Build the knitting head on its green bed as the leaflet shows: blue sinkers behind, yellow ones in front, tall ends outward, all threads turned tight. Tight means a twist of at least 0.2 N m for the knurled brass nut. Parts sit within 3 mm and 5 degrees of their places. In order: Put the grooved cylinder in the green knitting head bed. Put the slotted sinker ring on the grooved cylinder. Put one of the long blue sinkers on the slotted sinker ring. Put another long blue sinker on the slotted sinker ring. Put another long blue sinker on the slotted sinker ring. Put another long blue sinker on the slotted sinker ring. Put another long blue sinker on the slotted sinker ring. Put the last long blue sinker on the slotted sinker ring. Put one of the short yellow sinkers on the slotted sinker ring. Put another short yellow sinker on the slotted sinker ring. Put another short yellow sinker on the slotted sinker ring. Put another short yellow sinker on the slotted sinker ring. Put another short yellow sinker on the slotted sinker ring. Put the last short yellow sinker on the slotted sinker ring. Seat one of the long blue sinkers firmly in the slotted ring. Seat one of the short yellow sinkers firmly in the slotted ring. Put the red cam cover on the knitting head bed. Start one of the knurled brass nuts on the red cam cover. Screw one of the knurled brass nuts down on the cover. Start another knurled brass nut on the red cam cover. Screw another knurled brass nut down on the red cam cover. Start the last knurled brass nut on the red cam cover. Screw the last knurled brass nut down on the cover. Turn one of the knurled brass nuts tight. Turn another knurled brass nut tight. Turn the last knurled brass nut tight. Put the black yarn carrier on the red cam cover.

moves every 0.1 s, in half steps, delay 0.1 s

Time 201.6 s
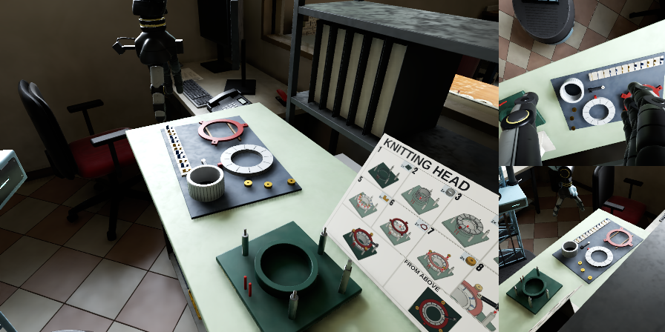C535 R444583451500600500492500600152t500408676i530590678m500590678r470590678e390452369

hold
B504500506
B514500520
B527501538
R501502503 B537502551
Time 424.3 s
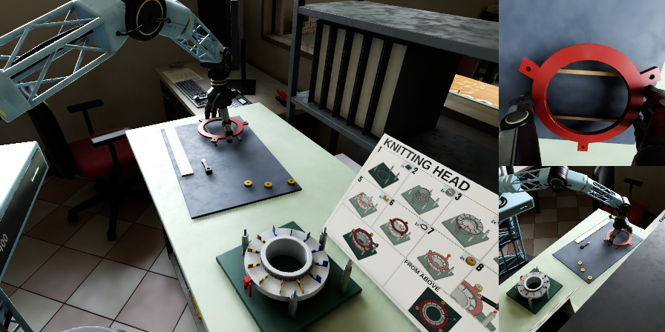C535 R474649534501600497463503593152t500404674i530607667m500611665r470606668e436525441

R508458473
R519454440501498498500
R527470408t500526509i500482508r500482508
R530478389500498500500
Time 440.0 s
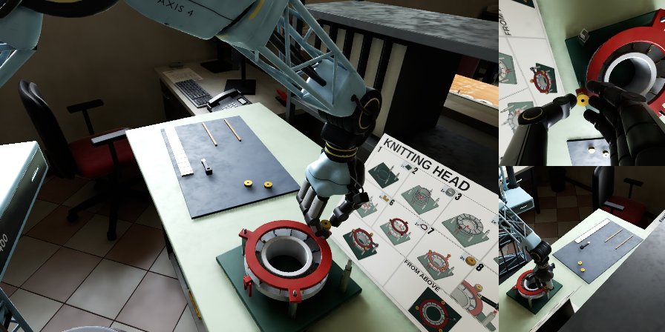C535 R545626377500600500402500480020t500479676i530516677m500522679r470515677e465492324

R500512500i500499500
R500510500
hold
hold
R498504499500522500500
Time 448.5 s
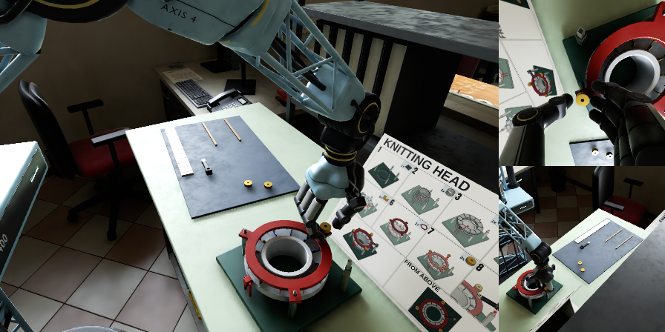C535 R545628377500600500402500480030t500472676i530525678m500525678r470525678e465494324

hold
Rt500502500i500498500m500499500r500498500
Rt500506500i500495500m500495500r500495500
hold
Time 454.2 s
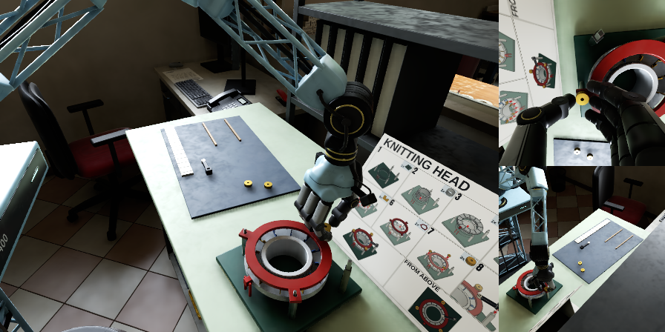C535 R545627378500600501412500452024t500477676i530517677m500524678r470518677e451493401

R500498500500400500500t500497500i500506501m500502500
R500500500500400500500i500503501m500499500
R498498499500398500500i500502501
R498498499501398498500r500501500
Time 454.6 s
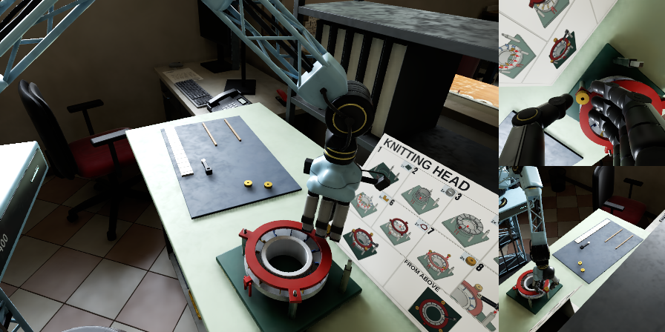C535 R545627378500600500465500406032t500472676i530524678m500527678r470524678e452489393

R498500499501400498500i500501500
R498500499500400500500
R498500499500398500500
R499500497500398500500
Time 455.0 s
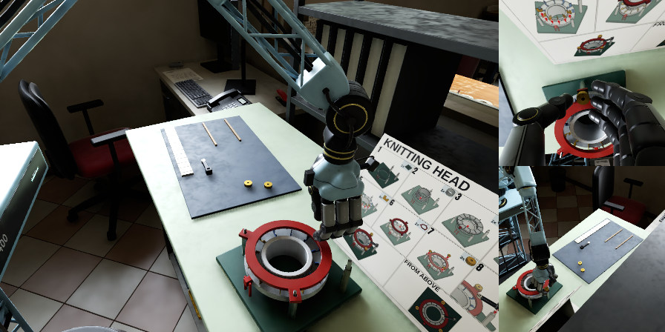C535 R544627377500600500536500407031t500472676i530525678m500526678r470525678e454485383

R500498496500398500500
R499498497500396500500
R499500497500394500500
R499500497499394502500
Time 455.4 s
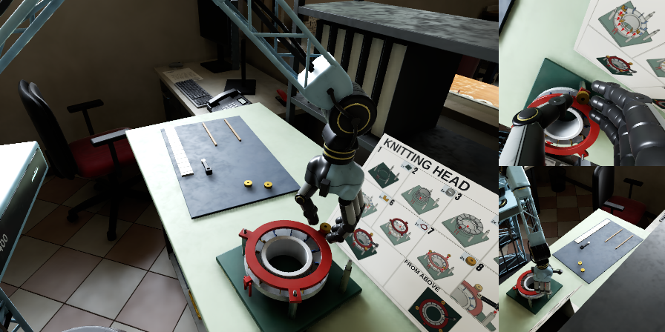C535 R544626377500600500589499455031t500472676i530525678m500526678r470525678e455483373

R501500498501394503500
R503500499502394501500
R501500498500394500500
R501498498500394500500
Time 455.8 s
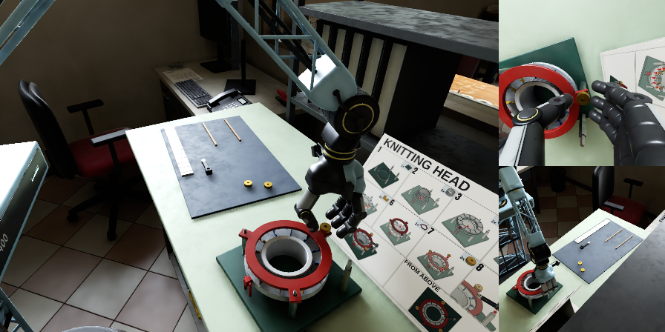C535 R545627377500600500596500528031t500472676i530525678m500526678r470525678e457482363

R500500500500396500500
R501500498500396500500
R501500498500394500500
R502500501500394500500
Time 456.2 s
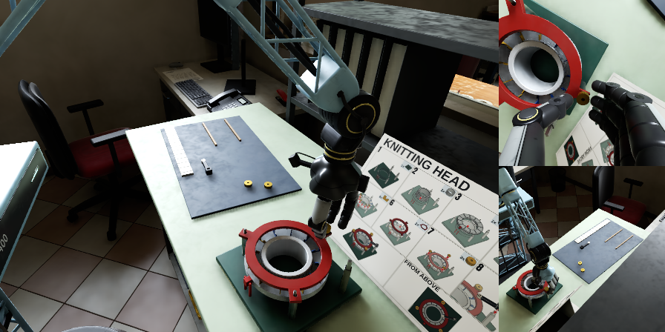C535 R545626377500600499551500586031t500472676i530525678m500526678r470525678e459483354

R502502501500394500500
R502500501500396500500
R502498501500398500500
R502500501500400500500
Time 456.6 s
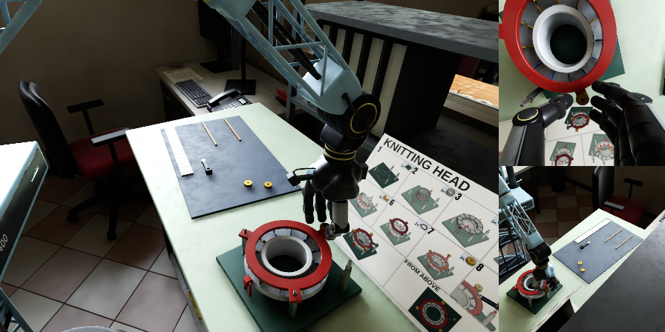C535 R545627377501600500478501597031t500472676i530525678m500526678r470525678e461485344

R500502500499400502500
R500504500499400502500
R501502503500398500500
R499504502502398501500
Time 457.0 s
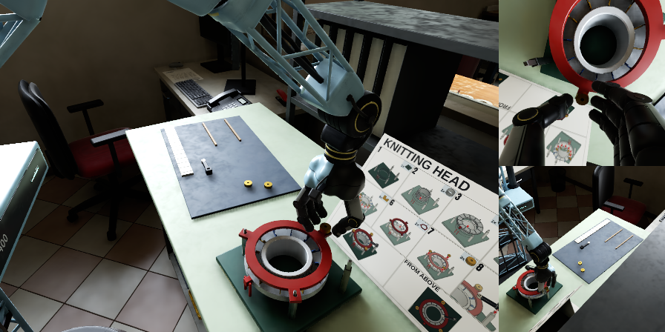C535 R545627377500600499419501559031t500472676i530525678m500526678r470525678e463488335

R499504502502400501500
R500504500500404500500
R499502502500436500500
R499500502500472500500
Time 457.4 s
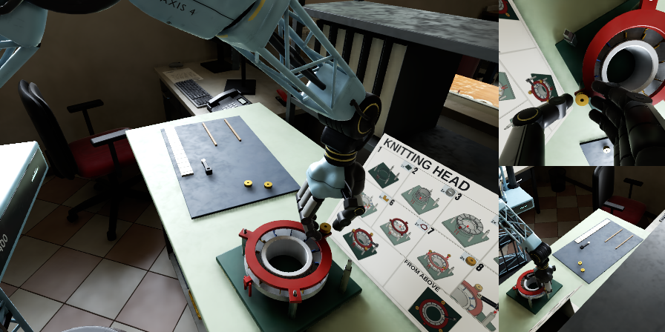C535 R545627377500600500400500492031t500472676i530525678m500526678r470525678e465493325

hold
R500500500
Rt500502500i500498500m500499500r500498500
Rt500505500i500495500m500495500r500495500
Rt500505500i500495500r500495500
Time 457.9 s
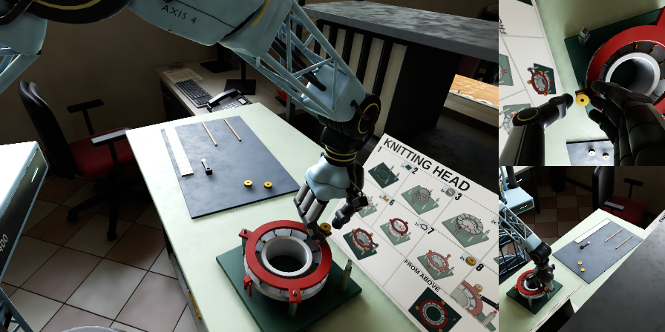C535 R545628377500600500402500479030t500472676i530525678m500526678r470525678e465494324

Rt500505500i500495500m500495500r500495500
Rt500502500i500499500m500499500r500499500
Rt500508497i500497499m500496499r500497499
R500500500500504500500t500514494i500494497m500493497r500494497
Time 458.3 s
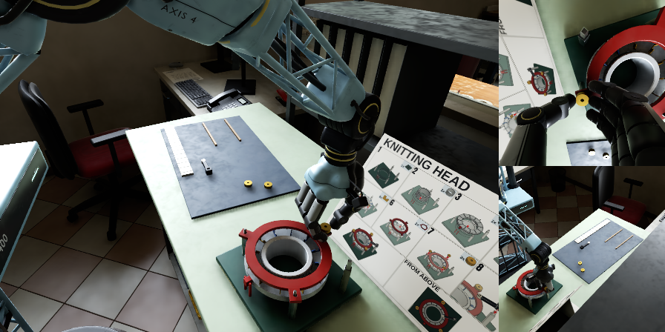C535 R545627377500600500402500480022t500477676i530520678m500522678r470520678e465494324

R500500500500526500500t500514494i500493497m500492497r500493497
R500498500500552500500t500513495i500494498m500491497r500494498
R498498499500578500500m500490497
R498498499500594500500
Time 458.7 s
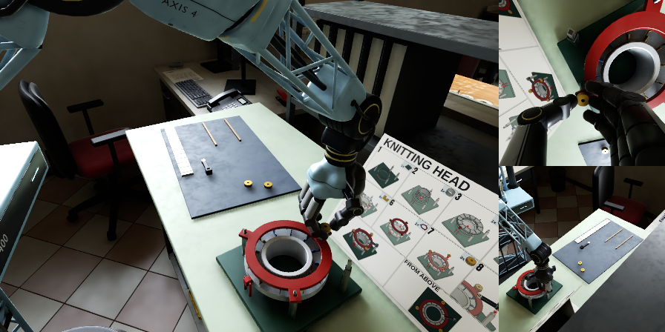C535 R545628377500600500400500503018t500480675i530513675m500522678r470513675e465493326

R498498499500602500500
R498498499500604500500t500510496
R498498499500604500500t500509497i500501501m500491498r500501501
R496498498500602500500
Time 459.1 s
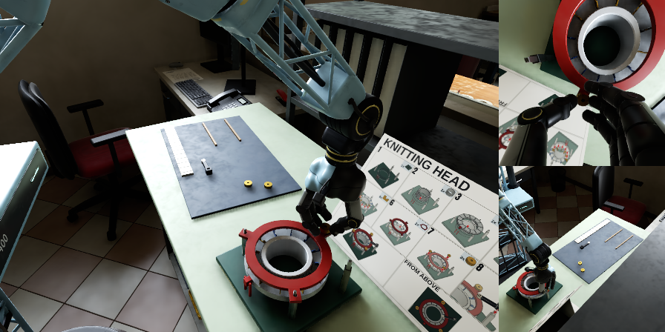C535 R546628377500600500427500568018t500481675i530512675m500522678r470512675e463488335

R497498501500602500500t500508498
R497498501500604500500
R497500501500604500500t500506498i500501500m500493498r500501500
R497500501500604500500t500505498i500502501m500494498r500502501
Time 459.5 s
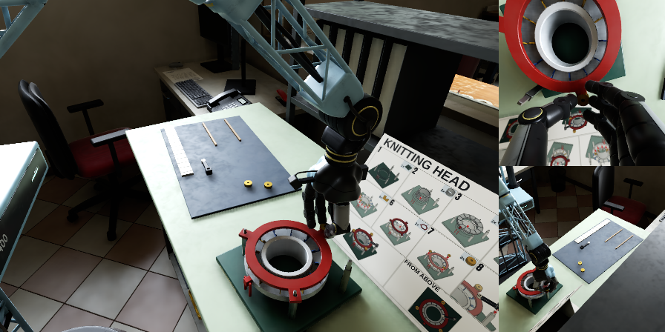C535 R545628377500600500490500600019t500480675i530513676m500522678r470513676e461485344

R497500501498604499500t500504499
R497500501500606500500t500503499i500502501m500495498r500502501
R497498501500608500500
R497500501500608500500t500502500i500502501m500496499r500502501
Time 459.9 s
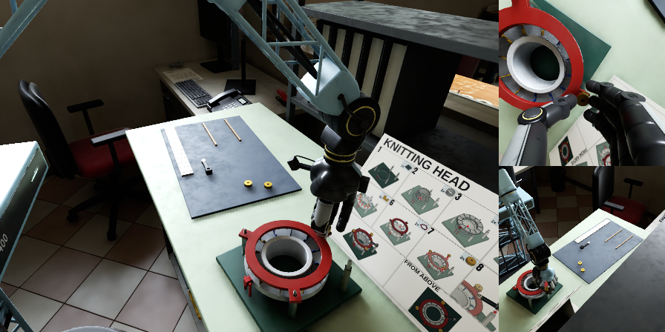C535 R545628377500600500560500580019t500480676i530515677m500522678r470515677e459483354

R497500501500606500500
R497500501500606500500
R498500499500606500500t500501499
R499500502499606502500i500501500m500496499r500501500
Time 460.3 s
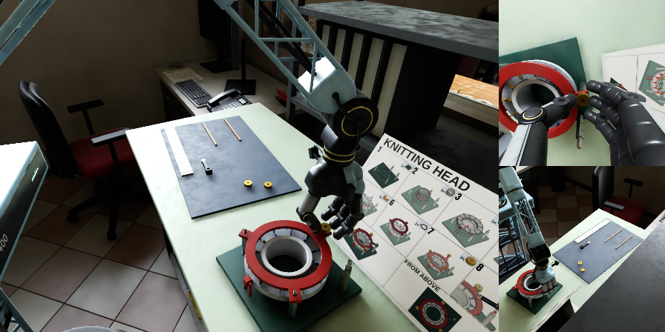C535 R544627377500600500599500516020t500480676i530517678m500523679r470517678e457482364

R499500502500606500500
R499500502500606500500r500501500
R497500501500606500500m500494499
R499500502499606502500t500503499i500499499m500493498r500499499
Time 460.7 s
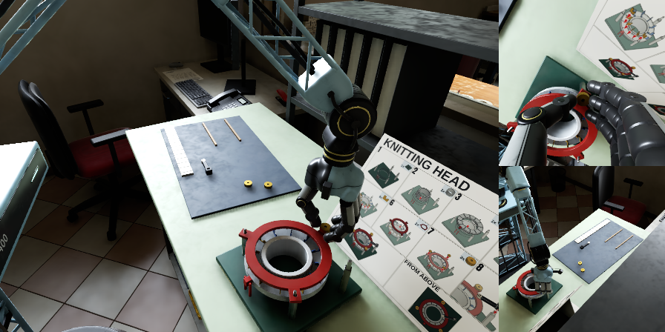C535 R544627377500600500583500444021t500479675i530518678m500523679r470517678e456483374

R499500502500606500500t500504499i500498499m500492498r500498499
R499500502500604500500
R499500502500602500500t500505499
R499500502499600502500
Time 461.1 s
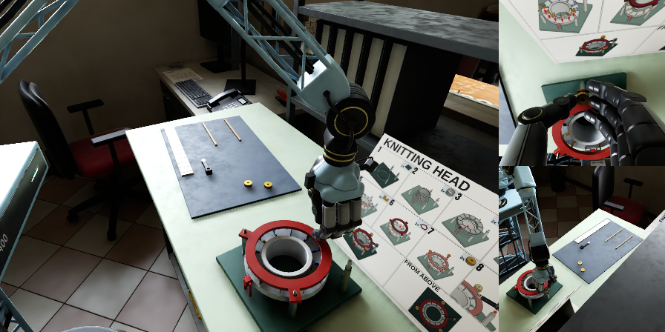C535 R545627377500600501523501403019t500480675i530516677m500522679r470516677e454485384

R500500500499602502500t500504499m500493498
R500500500500602500500t500503499m500494498
R500500500498602499500t500502499i500501500
R500500500497600501500t500501499m500495498r500501500
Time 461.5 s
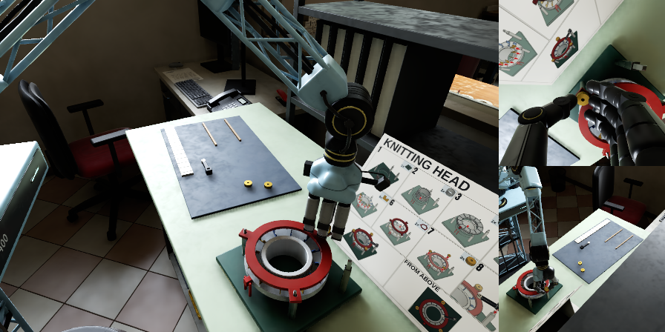C535 R545627377500600501452501412019t500480676i530516677m500522679r470516677e453489393

R500502500499598502500t500501500i500501501r500501501
R500502500500598500500t500502499m500494498
R500500500500598500500t500505499i500499500m500494498r500499500
R500500500500594500500e496532546
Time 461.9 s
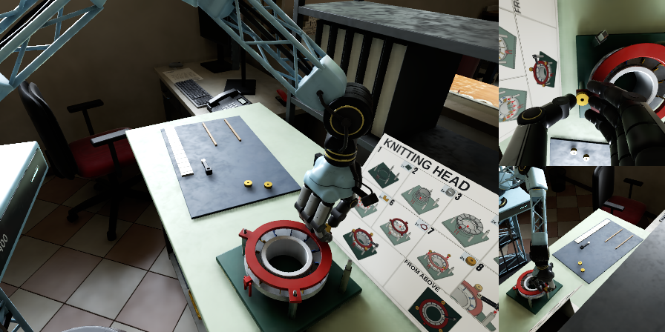C535 R545627377500600500407500464020t500478676i530517678m500522678r470517678e451494402

R503500499500566500500
Rt500504499m500495499
R500500500500506500500t500503499i500501500r500501500
Rt500502499m500496498
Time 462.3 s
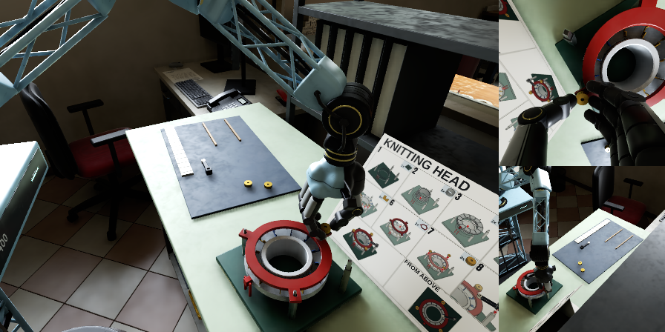C535 R545627377501600500400501501020t500479676i530516677m500522678r470516677e450498408

Rm500496498
Rt500501499m500497499
R500500500500498500500t500501500m500499500
R500500500500494500500t500501500m500500501
R500498500500474500500t500499500m500501500
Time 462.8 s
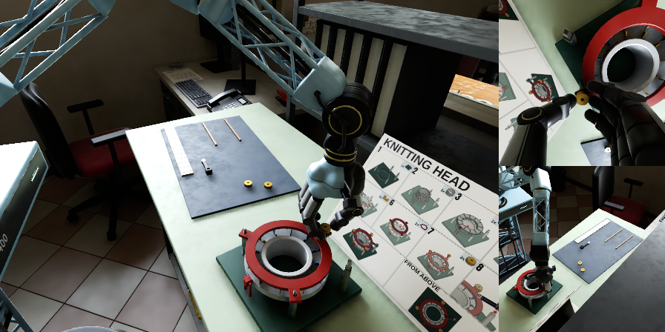C535 R545627377500600500400500501021t500478676i530517677m500522678r470517677e450498408

R498496499500448500500i500501500r500501500
R498496499500424500500t500498500i500502500m500501500r500502500
R497496501500410500500t500497500i500503500m500503500r500503500
R499496502500404500500t500494500i500506500m500505500r500507500
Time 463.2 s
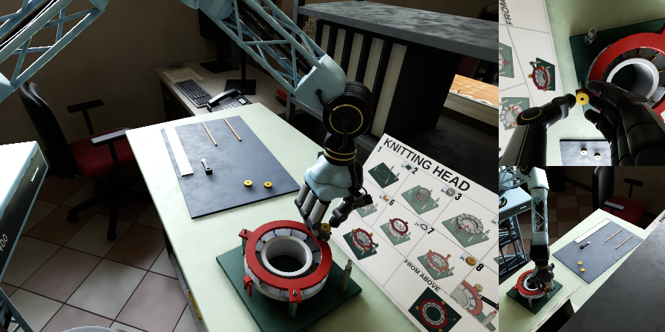C535 R545627377500600500408500461023t500477676i530518677m500523679r470518677e451495404

R497498501500402500500t500495500i500506501m500503500
R498498499500400500500t500497500m500501500r500505501
R498498499500398500500i500503501m500499500r500503501
R498500499500398500500i500502500
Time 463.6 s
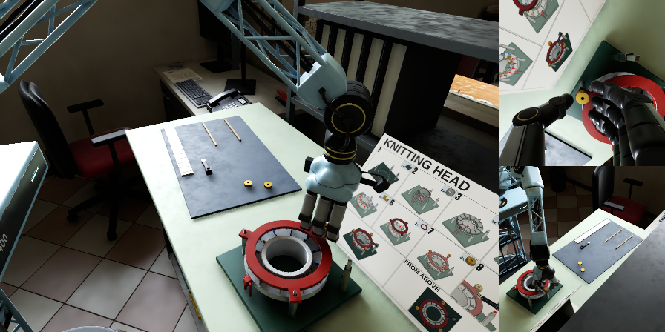C535 R545627378500600500455500411031t500472676i530524678m500527679r470524678e452490396

R498500499500400500500
R498500499500400500500
R498498499500398500500
R499498497500398500500
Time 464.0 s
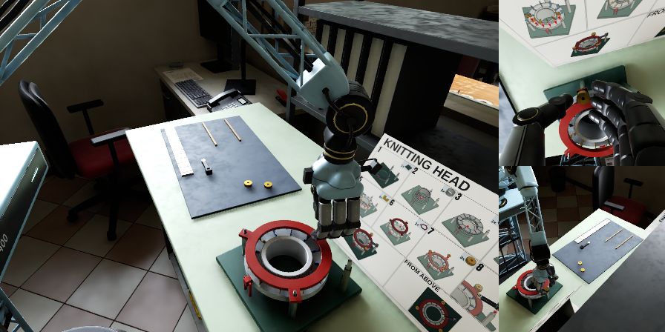C535 R544627378500600500525500403030t500472676i530525678m500526679r470525678e453486387

R499500497502398501500
R501500498502398501500
R501498498500396500500
R498498499500394500500
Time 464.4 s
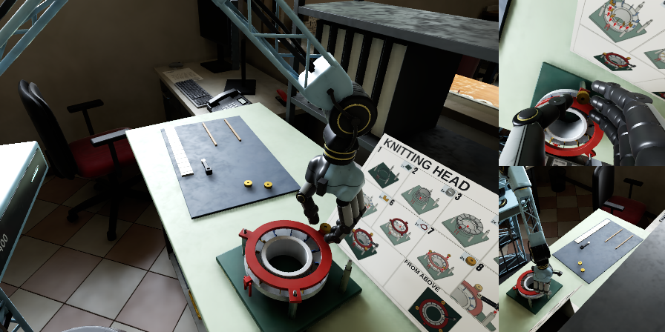C535 R544627377500600500583500445030t500472676i530525678m500526678r470525678e455483376

R498500499500394500500
R499502497502394501500
R501500498502394501500
R503500499500396500500
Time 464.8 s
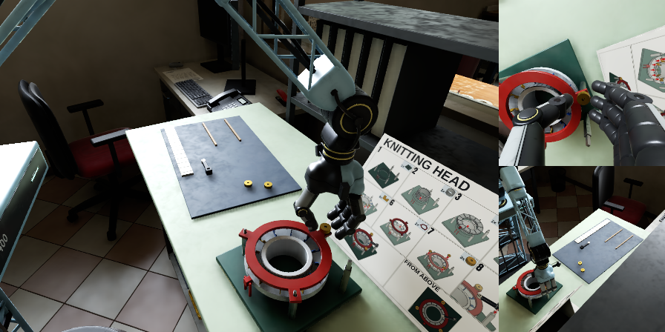C535 R544627377500600500598500518030t500472676i530526678m500526678r470525678e456482367

R503498499500396500500
R501500498500394500500
R501500498500394500500
R501500498500394500500
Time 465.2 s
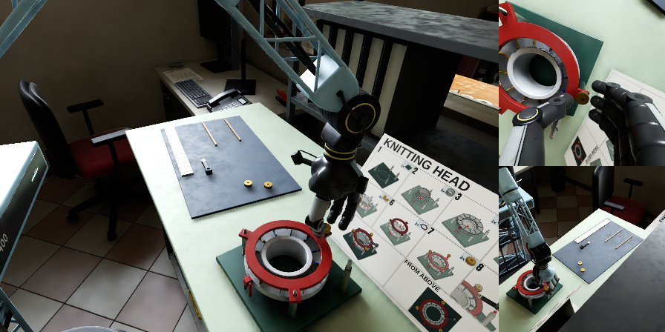C535 R545626377500600500560500580030t500472676i530526678m500526678r470525678e458482356

R502500501500394500500
R502500501500394500500
R502500501500396500500
R502500501500398500500
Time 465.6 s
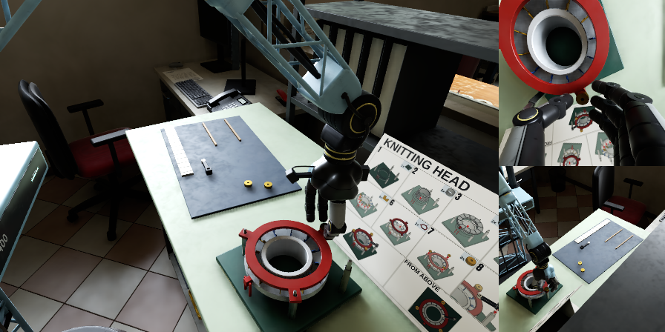C535 R545626377501600500489500599030t500472676i530526678m500526678r470525678e460484347

R500500500500400500500
R500502500499400502500
R501502503500400500500
R501502503500398500500
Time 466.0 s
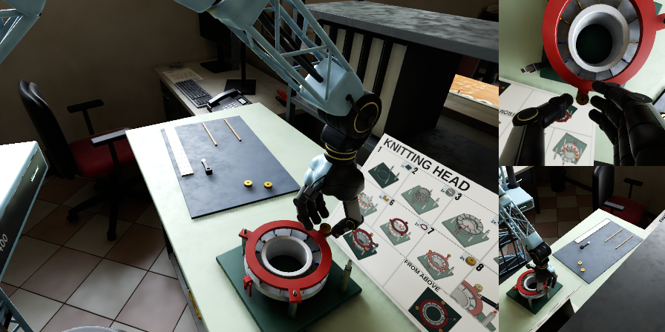C535 R545627377500600500426500567030t500472676i530526678m500526678r470525678e462487337

R499504502500398500500
R500504500500400500500
R500504500500402500500
R499502502500432500500
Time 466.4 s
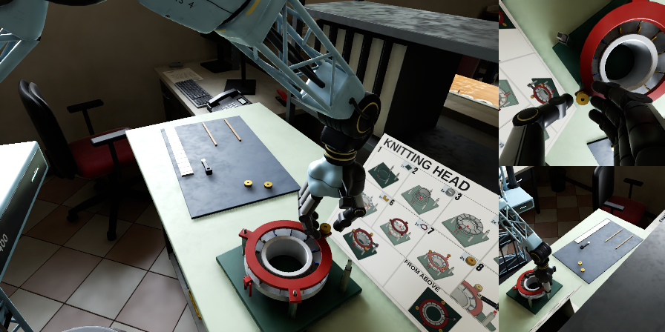C535 R545627377500600500400500502030t500472676i530526678m500526678r470525678e464491328

R499500502500470500500
hold
hold
Rt500501500i500499500m500498500r500499500
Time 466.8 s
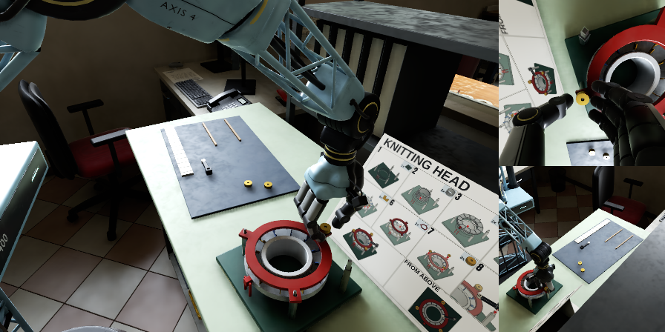C535 R545627377501600500402500479030t500472676i530526678m500526678r470525678e465493325

Rt500505500i500496500m500494500r500495500
Ri500495500
Rt500505500i500495500m500494500r500495500
Rt500502499i500500499m500498499r500499499
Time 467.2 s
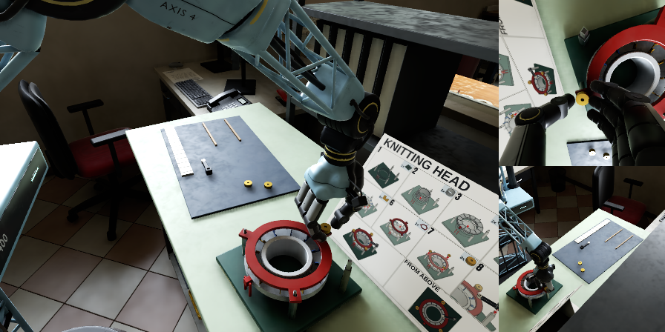C535 R545627377500600500402500480023t500476676i530522678m500522679r470521678e465493325

Rt500506498i500498499m500495498r500497499
Rt500511495i500496498m500493497r500495498
R500500500502522501500t500513495i500494498m500491497r500494498
R500500500502550501500t500513494i500494498m500490496r500494498
R501500498500576500500t500513495i500495499m500488496r500495499
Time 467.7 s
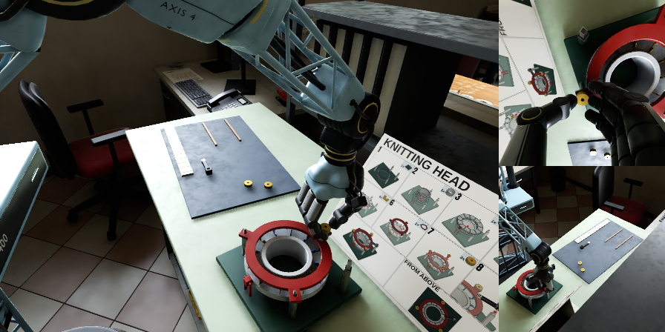C535 R545627377500600500401500485018t500480674i530518676m500521678r470516676e465493325

R498500499500592500500
R498500499500600500500t500511496
R498500499500602500500t500510497
R498500499500602500500t500509498i500501501m500488497r500501501
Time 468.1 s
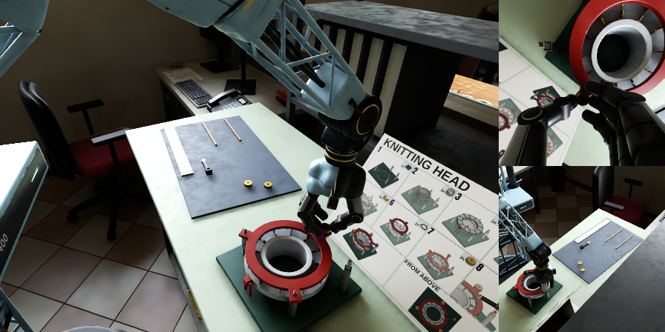C535 R546628377500600501410500544017t500482674i530513675m500522678r470512675e464489332

R498500499500602500500t500508498m500489497
R498500499499602502500t500506498i500502501m500490498r500502501
R498500499499604502500t500504499i500502501m500491498r500502501
R497500501500606500500t500501500i500503501m500493498r500503501
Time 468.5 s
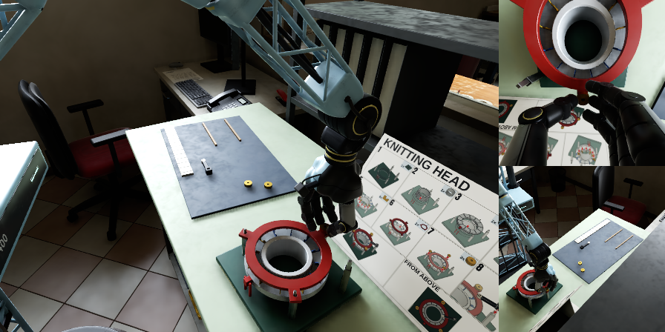C535 R545627377500600500462500593017t500482675i530514676m500522679r470512676e462486342

R496500500500606500500t500500501i500504501r500504501
R497502501500606500500t500499500m500494498
R497502501500606500500i500503501m500495498r500503501
R498502499500606500500
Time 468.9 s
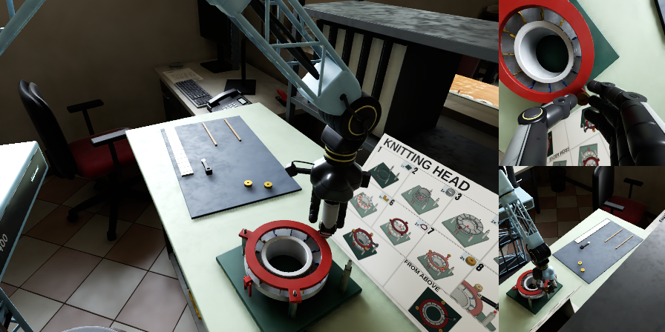C535 R545627377500600500536500593019t500480676i530518677m500522679r470516677e460483352

R498500499500606500500t500502499i500501500m500494498r500501500
R498500499500606500500t500504499i500499500m500493498r500499500
R497500501500606500500t500506498i500498499m500492498r500498499
R497500501500606500500t500506498i500497499
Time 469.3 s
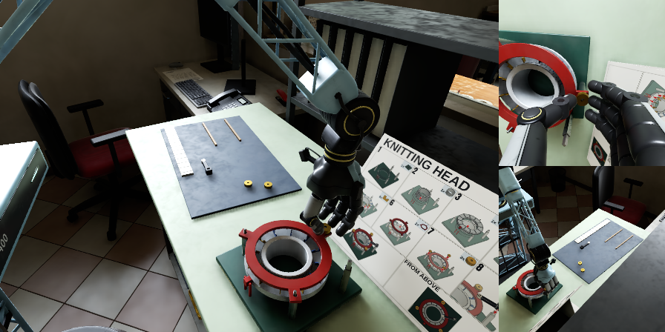C535 R545627377500600500590500543019t500479675i530519678m500522679r470517678e458482362

R497500501500606500500m500491497
R497500501499606502500t500504499i500499500
R497500501499606502500m500492497
R499502502500606500500t500503500m500492498
